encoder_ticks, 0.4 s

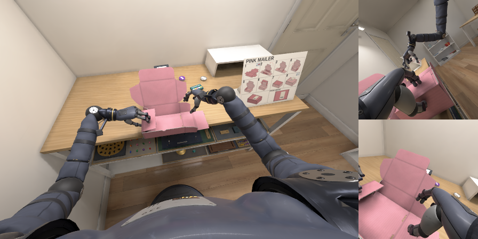R joints 21 33 -21 113 43 -66 30, 546 -142 927, 6 42 -91, 98 16 14, 64, tips 15 8 124, 24 87 126, 7 87 125, -10 40 66, -21 39 60. L joints 26 24 -16 80 97 -83 -77, 510 112 877, 1 -55 -83, 0 83 -55, 45, tips 15 -17 124, 24 -76 125, 6 -78 126, -10 -40 66, -22 -39 60. Torso joints 711. Base. Head -10 55. Camera 121 -13 1412, 57 -10 -81, -18 -98 0
2291,2420,1809,3331,2538,1293,2393,64,15,8,124,24,87,126,7,87,125,-10,40,66,-21,39,60,2341,2321,1863,2961,3157,1102,1167,45,15,-17,124,24,-76,125,6,-78,126,-10,-40,66,-22,-39,60,711,0,0,2048,1933,2668

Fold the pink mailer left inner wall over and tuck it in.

2336,2428,1897,3107,2831,1353,2245,64,15,7,124,24,87,126,7,87,125,-10,40,66,-21,39,60,2340,2321,1861,2957,3153,1103,1169,43,15,-17,124,23,-76,126,6,-73,124,-10,-40,67,-21,-39,60,711,0,0,2048,1933,2668
